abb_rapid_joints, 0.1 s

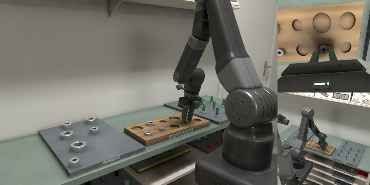R joints 14 36 113 4 23 -12, 415 -153 42, 14 -1 -99, -9 -100 0, 30. Torso joints 501. Base. Camera -213 694 420, 74 -64 -23, -65 -76 0
MoveAbsJ [14.4,35.7,113.3,3.5,22.9,-12.3], vmax, fine, tool0;
g_MoveTo 29.6;
Set_torso [501.0];
Set_base [0.0,0.0,0.0];

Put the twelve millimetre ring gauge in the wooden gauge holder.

MoveAbsJ [14.3,35.8,113.2,3.5,22.9,-12.2], vmax, fine, tool0;
g_MoveTo 44.6;
